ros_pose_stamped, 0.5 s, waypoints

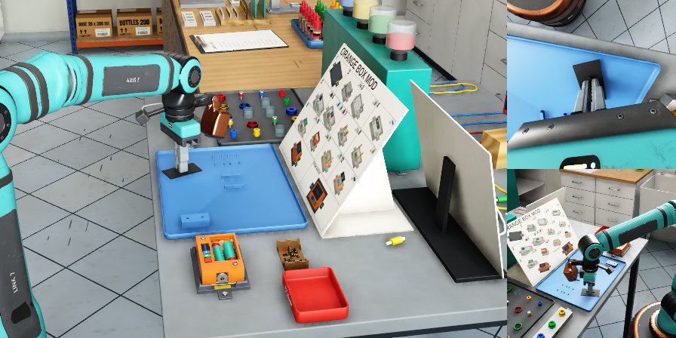R 379 414 20, 0 0 -100, -43 90 0, 5. Camera 354 -1066 756, 11 89 -45, 99 -12 1
pose: {position: {x: 0.3794, y: 0.4135, z: 0.0196}, orientation: {x: 0.220, y: -0.975, z: 0.002, w: 0.001}}
gripper: {position: 0.0047}

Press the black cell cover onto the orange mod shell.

pose: {position: {x: 0.3832, y: 0.3893, z: 0.0740}, orientation: {x: 0.256, y: -0.967, z: 0.002, w: 0.002}}
gripper: {position: 0.0001}
